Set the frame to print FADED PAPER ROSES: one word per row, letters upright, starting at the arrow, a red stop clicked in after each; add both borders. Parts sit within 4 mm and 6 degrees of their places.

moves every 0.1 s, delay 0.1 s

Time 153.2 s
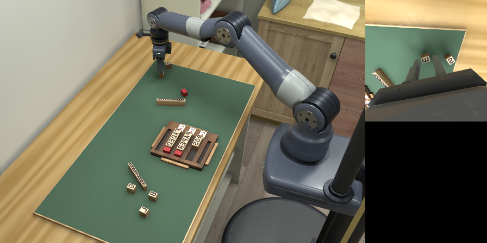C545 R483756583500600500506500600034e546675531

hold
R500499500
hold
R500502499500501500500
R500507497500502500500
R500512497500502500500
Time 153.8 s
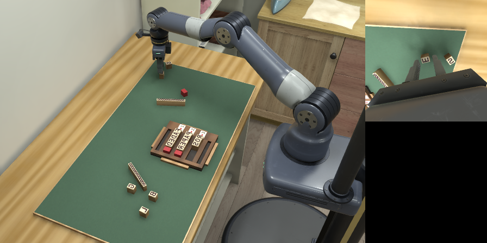C545 R483756583500600500506500600034e546676531

R500514498
R501511499
hold
hold
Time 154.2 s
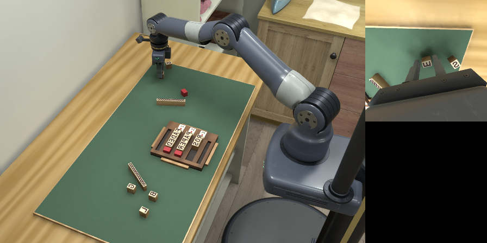C545 R482762582500600499508500600034e545678531

hold
R501499500500500500475
hold
hold
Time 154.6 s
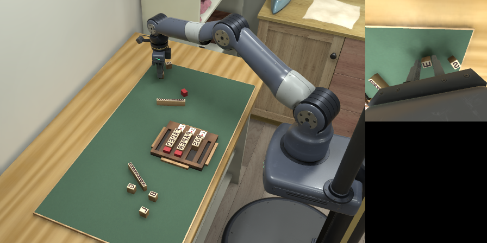C545 R483762582500600500508500600026e545678531

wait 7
R501499499
hold
hold
R501494499
R501488499
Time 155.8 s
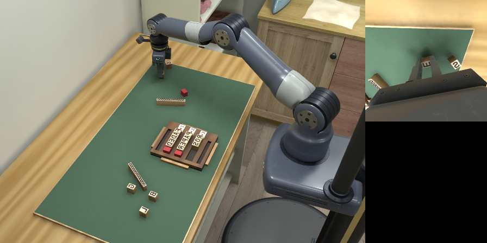C545 R483762582500600500508500600022e545678531

R501482497
R502479494500499500500
R506477483500495500500
R509478471500490500500
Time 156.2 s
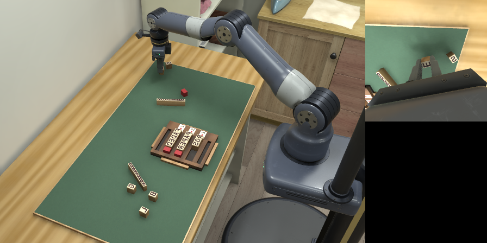C545 R483754580500600500506500600022e546674530

R513483455500485500500
R516490443500481500500
R518495438500480500500
R519498436500479500500
